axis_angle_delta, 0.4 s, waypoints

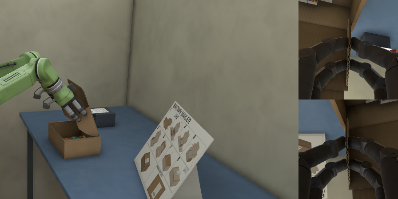R 524 -97 174, 65 -6 -76, 17 98 7, 0, tips 18 -7 144, 18 5 144, -18 6 144, -18 -6 144. L 520 102 174, 65 8 -76, -20 98 -6, 0, tips 18 7 144, 18 -5 143, -18 -6 144, -18 6 144. Base. Camera 75 -1371 603, 50 83 -25, 87 -49 9

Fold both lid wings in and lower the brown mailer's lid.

right position: -3.8 -0.7 -4.8; rotation: -0.14 -0.97 0.21 29.7; thumb: 0.0 2.8 -1.9; index: 0.0 -3.9 -3.1; middle: 0.0 -3.9 -3.0; ring: 0.0 4.0 -3.1
left position: -3.8 0.6 -4.8; rotation: 0.17 -0.96 -0.23 29.4; thumb: 0.0 -2.7 -1.9; index: 0.0 3.8 -2.9; middle: 0.0 3.9 -3.1; ring: 0.0 -3.8 -3.0
base: 0.0 0.0 0.0
